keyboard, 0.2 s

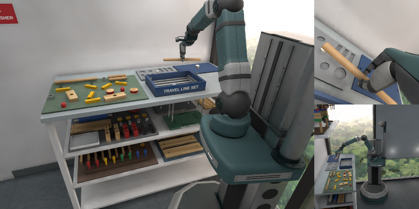R 162 336 1209, -3 100 6, -12 -6 99, 5, tips 16 32 124, 16 59 125, 6 45 62. Base. Camera 460, 0 49 87, 100 -1 0

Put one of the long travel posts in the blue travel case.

> a24 r1 s36 i6 q3 j1 x5
